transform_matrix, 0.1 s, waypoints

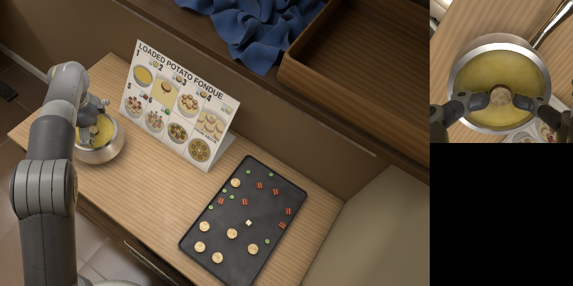R 403 550 903, 4 4 -100, 62 79 5, 32, tips 0 -29 158, 30 112 167, 0 26 160, -30 112 167. Base. Camera 285 -141 1923, 36 35 -87, 79 -61 8
matrix: -0.788 0.615 0.035 0.403 0.616 0.787 0.042 0.550 -0.002 0.055 -0.998 0.903; gripper: 0.032; thumb: 0.000 -0.029 0.158; index: 0.030 0.112 0.167; middle: 0.000 0.026 0.160; ring: -0.030 0.112 0.167
base: 0.000 0.000 0.000

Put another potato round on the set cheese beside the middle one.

matrix: -0.784 0.620 0.033 0.405 0.620 0.784 0.035 0.544 -0.004 0.048 -0.999 0.917; index: 0.030 0.124 0.158; ring: -0.030 0.124 0.158
base: 0.001 0.000 0.000
